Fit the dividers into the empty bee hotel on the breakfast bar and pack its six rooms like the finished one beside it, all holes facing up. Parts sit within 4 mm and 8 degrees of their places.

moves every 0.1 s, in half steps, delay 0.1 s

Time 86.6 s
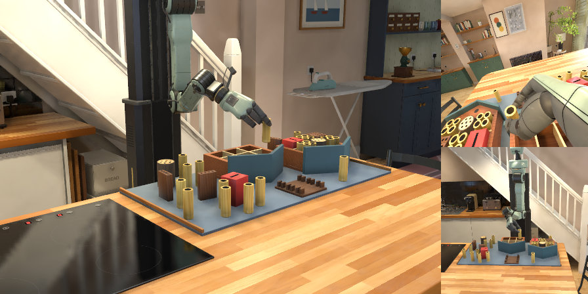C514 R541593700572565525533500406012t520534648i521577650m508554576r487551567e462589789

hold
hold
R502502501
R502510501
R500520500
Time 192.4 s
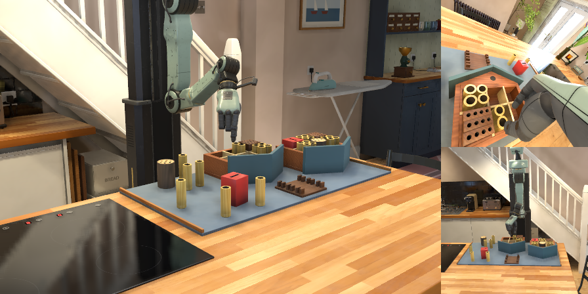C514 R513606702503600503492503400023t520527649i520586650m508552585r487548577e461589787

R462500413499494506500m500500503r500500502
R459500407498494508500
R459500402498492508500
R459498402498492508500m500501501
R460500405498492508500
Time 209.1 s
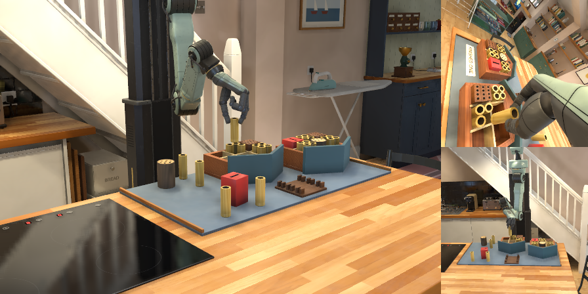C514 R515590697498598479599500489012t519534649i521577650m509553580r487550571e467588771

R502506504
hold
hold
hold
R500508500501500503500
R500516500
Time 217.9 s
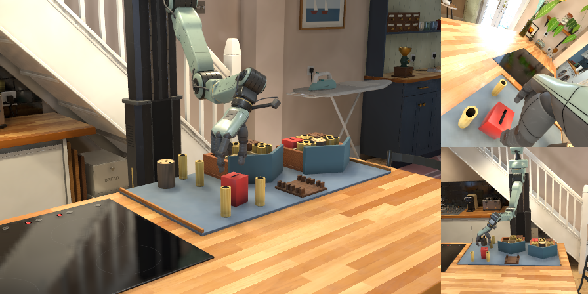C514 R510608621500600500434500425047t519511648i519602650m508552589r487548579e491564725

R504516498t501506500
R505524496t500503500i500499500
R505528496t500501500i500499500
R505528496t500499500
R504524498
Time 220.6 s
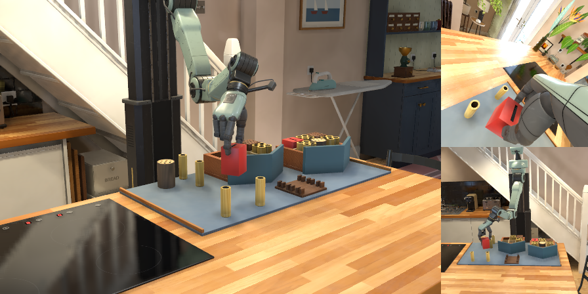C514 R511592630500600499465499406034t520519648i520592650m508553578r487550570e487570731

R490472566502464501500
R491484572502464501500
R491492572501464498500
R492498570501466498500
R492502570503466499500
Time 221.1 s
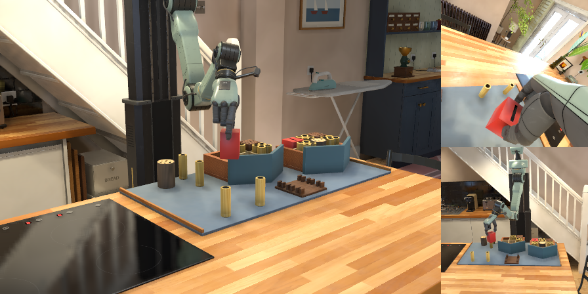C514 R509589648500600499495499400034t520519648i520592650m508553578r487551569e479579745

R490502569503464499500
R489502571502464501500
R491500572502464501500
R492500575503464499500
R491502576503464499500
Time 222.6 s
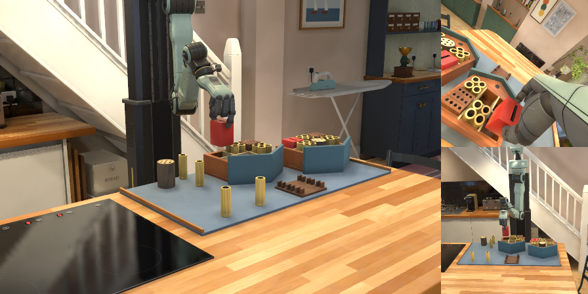C514 R503592692500600500563500423034t520519648i520592650m508553578r487551569e465589778

R499500502
hold
hold
R498504499501500498500
R498512499
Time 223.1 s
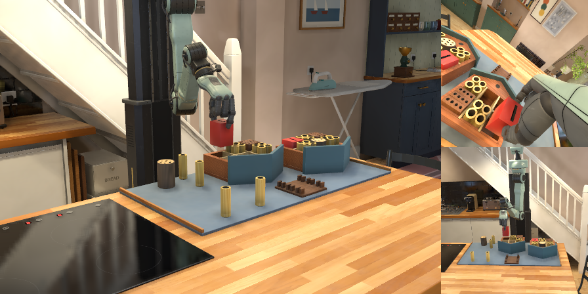C514 R503592692500600500563500423034t520519648i520592650m508553578r487551569e465589778

R498518499
R500522500498502499500
R499524502
R499524502
R500522500
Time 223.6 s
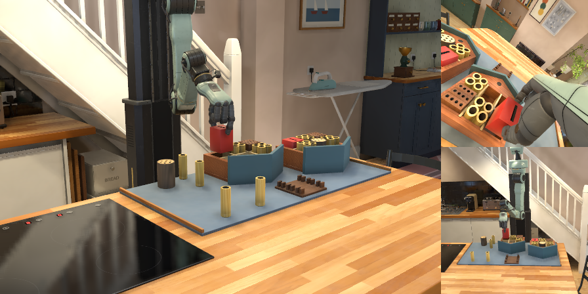C514 R503599692501600500563499422034t520519648i520592650m508553578r487551569e463589783

R500520500
R500514500
R500510500
R500506500
R500504500
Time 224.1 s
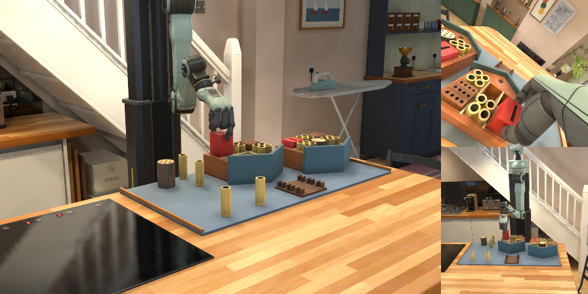C514 R503602692501600499563499422034t520519648i520592650m508553578r487551569e463589785

hold
hold
hold
R499508502
R499518502
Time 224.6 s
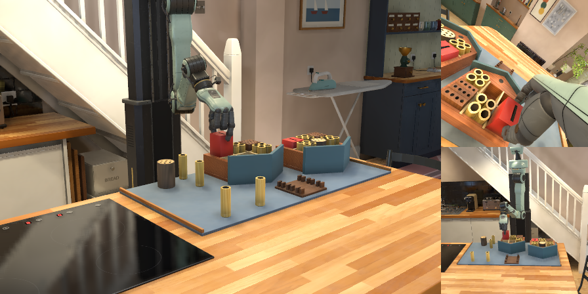C514 R503603692501600499563499422034t520519648i520592650m508553578r487551569e463589786

R500526500
R500532500
R500538500
R500536500
R502528501
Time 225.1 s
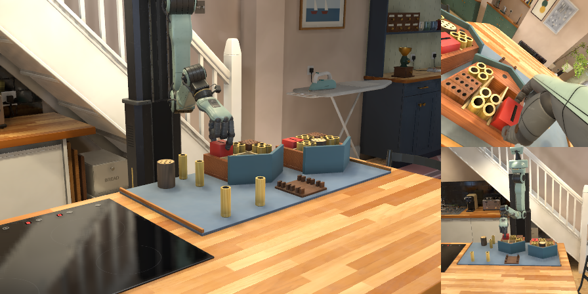C514 R502613692501600500563499422034t520519648i520592650m508553578r487551569e462589790

R502518501
R500510500
R500504500
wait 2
Rt501503500i500496500
Rt500499500i500499500
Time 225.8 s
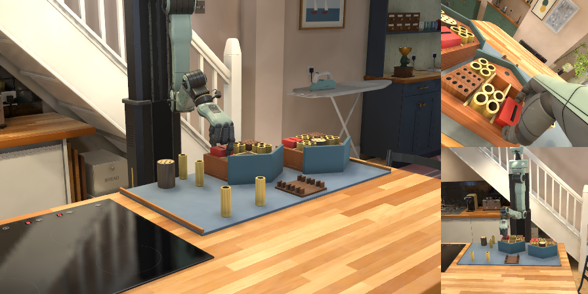C514 R503615692501600499563499422034t520519648i520592650m508553578r487551569e461589791

Ri500501500
hold
Rt500499500i500501500
Ri500501500
R500496500t500498500i500502500
R500484500t500499500i500501500
R499468497500502500500i500501500m500500502r500499502
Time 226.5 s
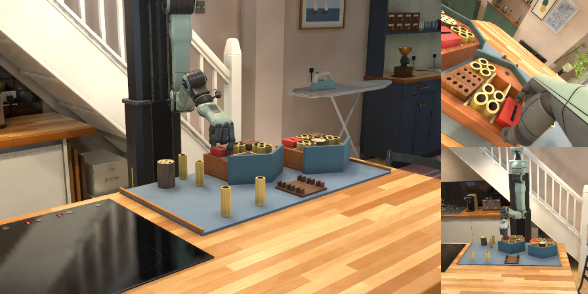C514 R503615692501600499563499422038t520517649i520595650m508553578r487551569e462589791

R497456493501506498500m500499506r500498506
R499458478500512496500t499504500i500496500m500499511r500498510
R497474458500516496500t499505500i500495500
R497488437501520494500i500495500
R496496418501526491500t500504500i500496500
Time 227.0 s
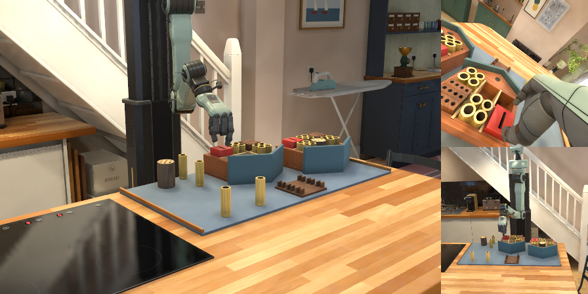C514 R502605684505600500552497415032t519520649i520591650m508552589r487548579e464589781

R496500408499532490500t500504500i500497500
R496500408499536490500t500499500
R494500410500536488500t500504499i500494499m500500499r500500499
R495500412500536488500t500501500i500499500m500500501r500500501
R494500414499536490500i500498500r500500501
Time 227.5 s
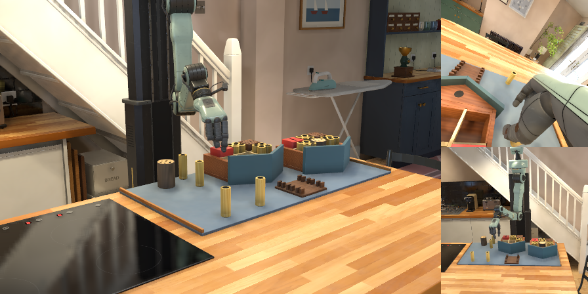C514 R501605661514599498525495403026t519524648i520586650m508552589r487548579e467587765

R496500415497536489500i500502500
R496500415497536489500
R496500415499536490500
R496500415499536490500t500501500
R497500414497536489500
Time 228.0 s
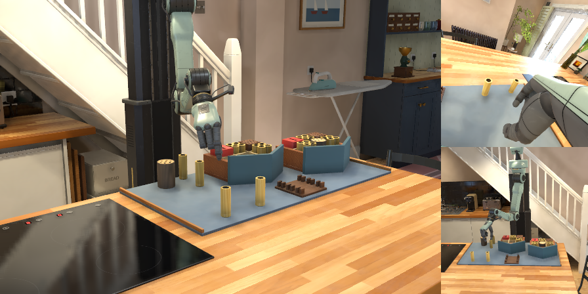C514 R500605634524597492487495401027t519524649i520588650m508552590r487548580e470582749

R497502414497536489500
R496502411499536490500
R496500408499536490500
R497500406498536492500
R498502416498530492500
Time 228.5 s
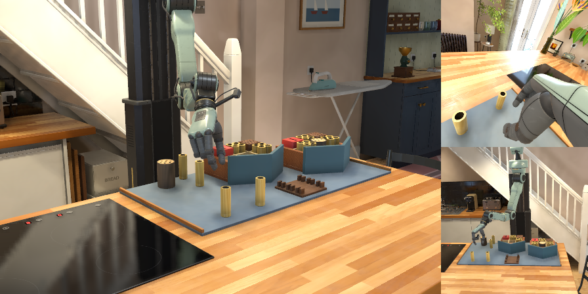C514 R499605611529594484458498409026t519525649i520588650m508552590r487548580e475571730

R499502433499522494500
R498506457498516496500
R501512479498510496500
R501516494498506499500
R499510497
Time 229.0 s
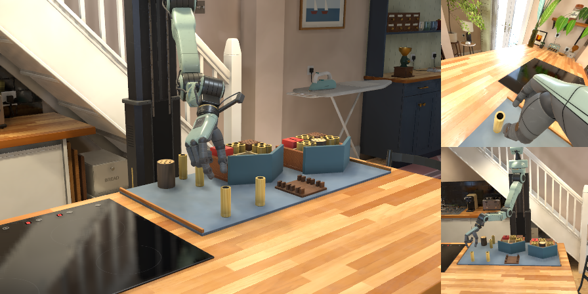C514 R499608598531593479443500418026t519525649i520588650m508552590r487548580e477565721

R501504498500502500500
hold
R500500500
hold
hold
R506508499t500503500i500498500
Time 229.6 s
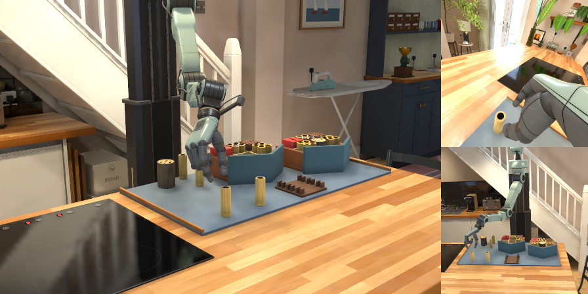C514 R499608597531593478442500418026t519525649i520588650m508552590r487548580e477564721

R510518495t500504500i500496500
R513524490t500504500
R515526488t500501500i500499500m500500499r500500499
R515526491t500504499i500496499m500500497r500500497
R515524491t500501500i500499500m500501500r500500499
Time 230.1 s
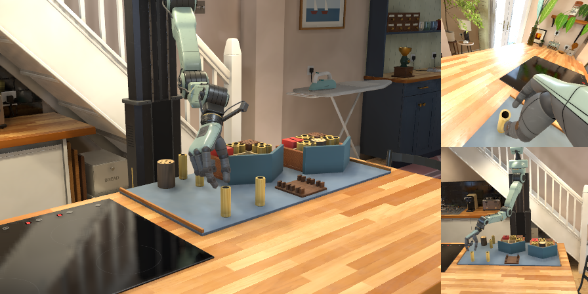C514 R503615595531593479442500418020t520529648i520584650m508552589r487548579e479562718

R512520491t500502500i500498500m500500499
R509516494t500503500i500498500m500500497r500501498
R504508498t500499500i500501500m500500501r500500501
Ri500501500
hold
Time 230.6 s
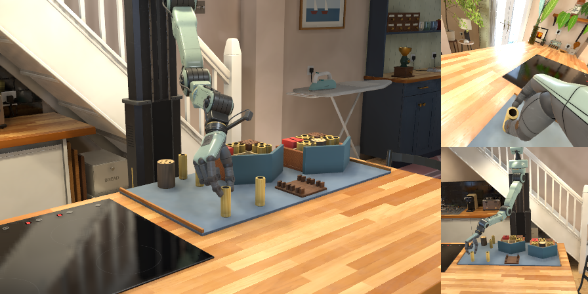C514 R505618593531593479442500418017t520531648i520583650m508552588r487549578e480560716

Rt500501500
R502500501t500504500i500497500
hold
Rt500503500
Rt500503500i500497500
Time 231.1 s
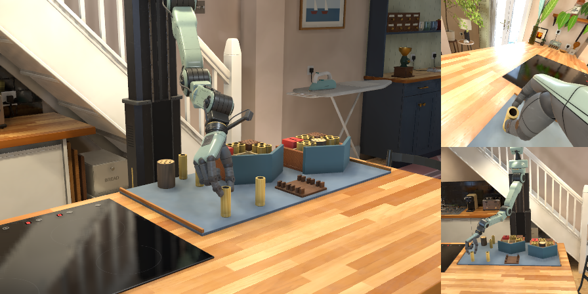C514 R505618594531593478442500418014t520533648i521581650m508552589r487548579e480560716

hold
Rt500503500i500497500
Rt500501500i500499500
Rt500503499i500496499m500500497r500500497
Rm500500496r500500496
R500498500t500505499i500495499
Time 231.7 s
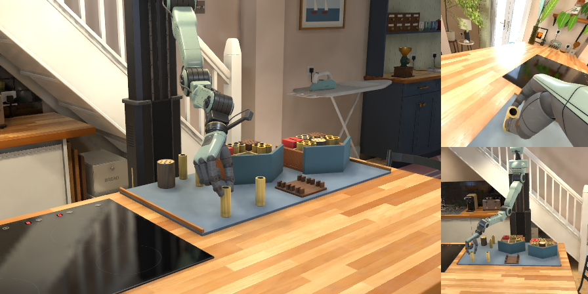C514 R505618594531593478442500418012t520535648i520579650m508553588r487548578e480560716

R500488500m500500496r500500497
R500474500m500500496r500500497
R499454502m500500496r500501497
R501434506500502500500m500500497
R503416518
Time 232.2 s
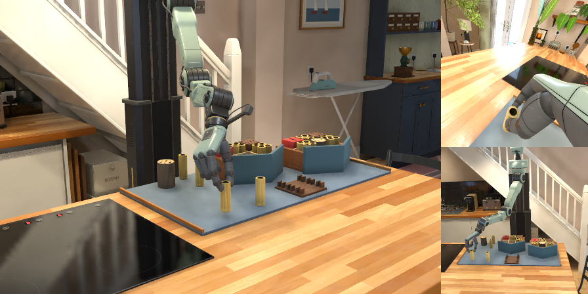C514 R505611594531593478442500419011t520535648i520579650m508553582r487549573e480561717

R504410535500502500500t500504499r500501499
R505426557500504500500
R508442575502504501500
R509464588502504501500
R510482598
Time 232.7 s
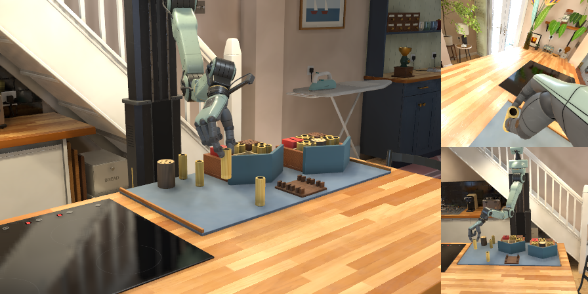C514 R506590608530593476439499421011t520535648i520579650m508553580r487550572e481569728

R510494605503504499500
R510500605503504499500
R510502605503504499500
R509502607502504501500
R509502607502504501500
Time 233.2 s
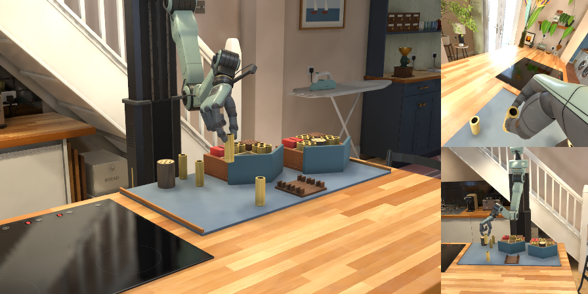C514 R509589636529592475436499423011t520535648i520579650m508553580r487550572e479581748

R510504605
R510504605503502499500
R510502605503504499500
R510502605503504499500
R509502600502504501500
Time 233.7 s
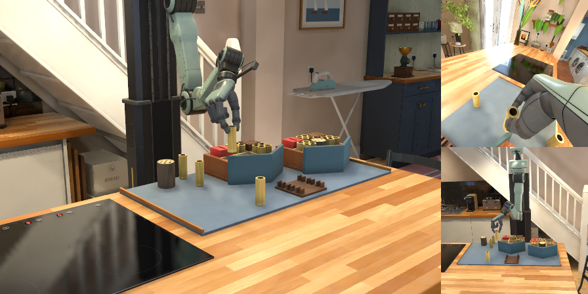C514 R511589665528592474433500426011t520535648i520579650m508553580r487550572e474587768

R507502584
R507504565
R505510541503500499500
R502514520
R500512507
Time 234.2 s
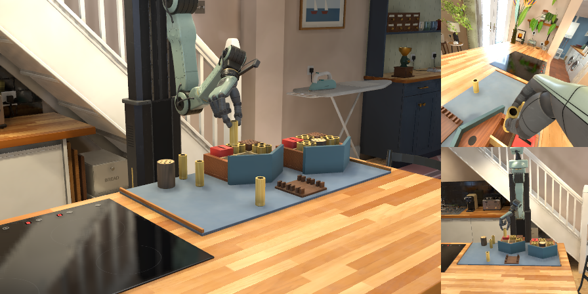C514 R513590683527593474432499427011t520535648i520579650m508553580r487550572e470588778

R501508503
hold
hold
hold
R502510501
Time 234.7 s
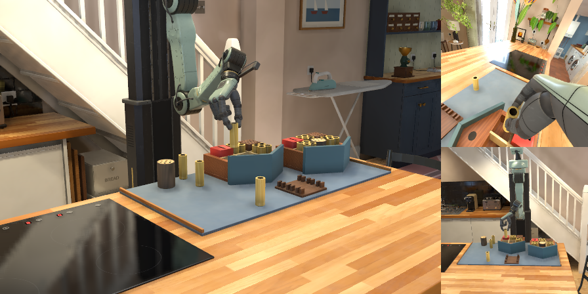C514 R513592684528593474432500427011t520535648i520579650m508553580r487550572e469589778

R503520502
R501530503
R500534500500500500500
R500540500
R499542502
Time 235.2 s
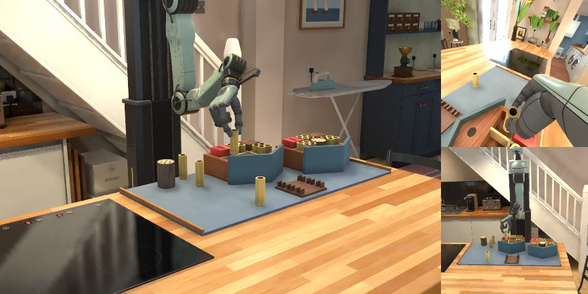C514 R513600684527593475432500427011t520535648i520579650m508553580r487550572e466589782

R501544506
R502544508
R501544510
R500538507
R499530502
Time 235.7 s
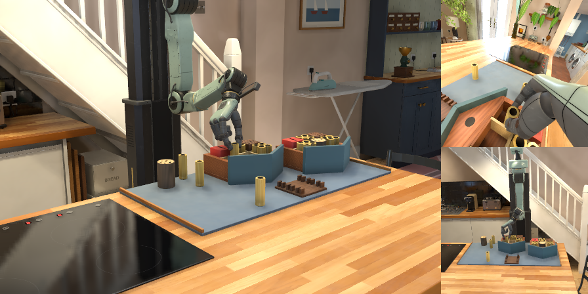C514 R514613686527593475432500427011t520535648i520579650m508553580r487550572e462589786

R500522500
R500514500
R500506500
hold
hold
Rt500502500i500498500
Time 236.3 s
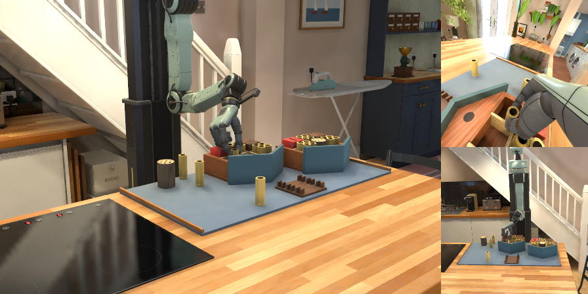C514 R514615686527593475432500427012t520535649i520579650m508553580r487550572e461589787

Rt500501500i500499500
Rt500499500i500501500
hold
Rt500499500i500501500
Rt500499500i500501500
R500494500
R500484500
R501470498501498503500t500498500m500500503r500499504
R501458494500494504500r500499506
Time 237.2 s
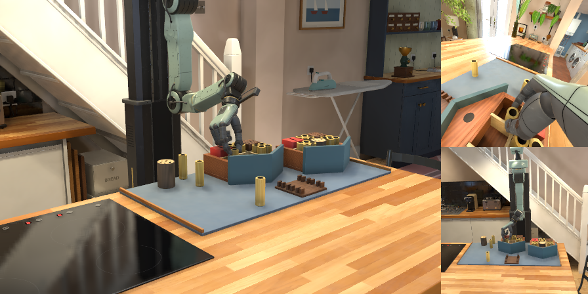C514 R514613686527593475432500427014t519533649i520581650m508553580r487550572e462589786

R504460482501488506500t500496500i499503500r500499506
R508472468502484508500t500493500i499506500m500500503r500499504
R512486453503482511500i499506500
R515496441502478513500m500500503
R519498434502472513500t500498500m499500503r500500501
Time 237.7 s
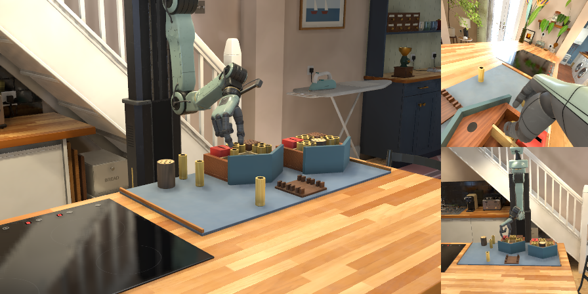C514 R516605676522596481445496416025t519526649i519587650m508553586r487548579e469589777

R520498430502470515500
R518498429501470517500m500500503
R520498430501468517500m500500502
R519500432501468517500
R518500433501468517500
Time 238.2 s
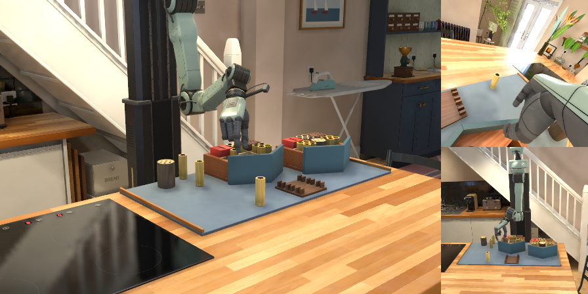C514 R520605659512598488471492405026t519525649i519588650m508552589r487548580e477585762

R519500434502468515500
R519500434502468515500
R519500434501468517500
R520500433501468517500
R520500430502470515500
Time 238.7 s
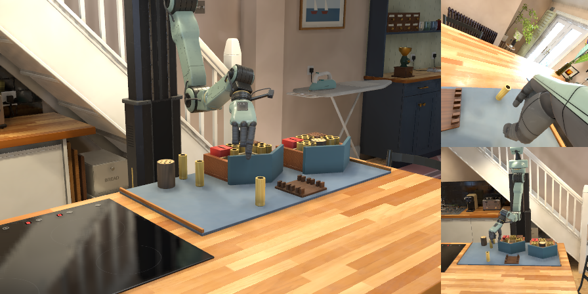C514 R525605641499600492502492400026t519525649i519588650m508552589r487548580e484578745

R520500430502468515500
R521498431501468514500
R521500431501472514500
R517502438502476513500
R514504450501480510500
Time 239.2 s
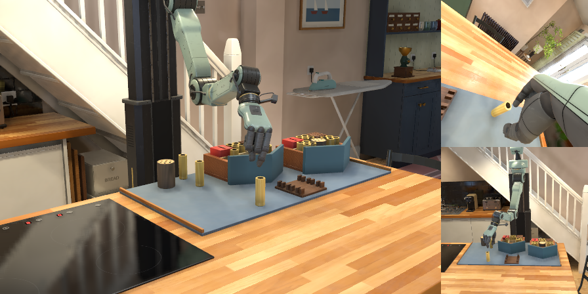C514 R530605621485599493531498405026t519525649i519588650m508552589r487548580e489566727

R511508467499484506500
R508512484498490503500
R503514495499494502500
R501508498
R500504500
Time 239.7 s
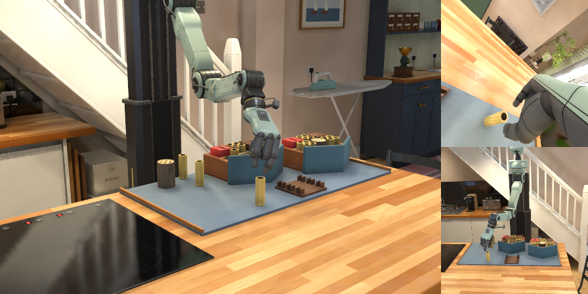C514 R531608615481598492541500409026t519525649i519588650m508552589r487548580e491563723

R500502500500500500500
hold
hold
R500508500t500503500i500496500
R500516500t500502500i500497500
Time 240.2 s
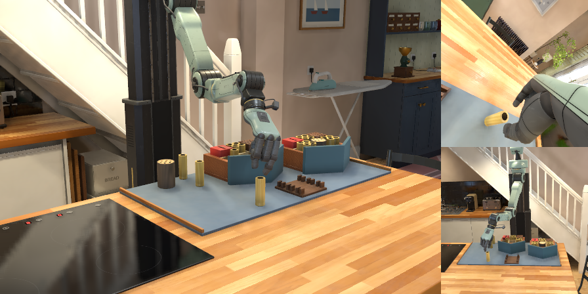C514 R531609614481598492542500409026t519525649i519588650m508552589r487548580e491563723

R500522500t501505499i501494499m500500497r500500497
R500526500t500502500i500497500m500500501r500501500
R502528501t500501500i500498500m500500501r500500501
R502526501t500503500i500496500m500500499r500500499
R502522501t500501500i500499500m500501501r500500501
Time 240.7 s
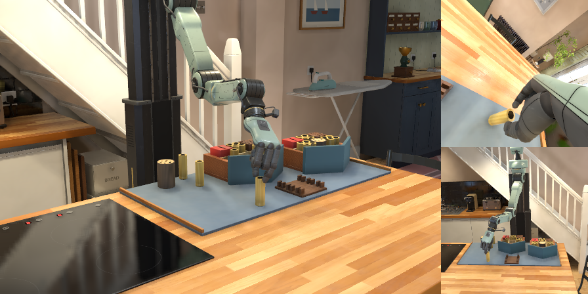C514 R532616614481598492542500409019t520529648i520583650m508552589r487548579e491563723

R500516500t500502500i500497500m500501500r500500499
R500508500t500499500i500502500m500500502r500500501
Rm500500501
hold
Rt500503500i500496500
Rt500504500
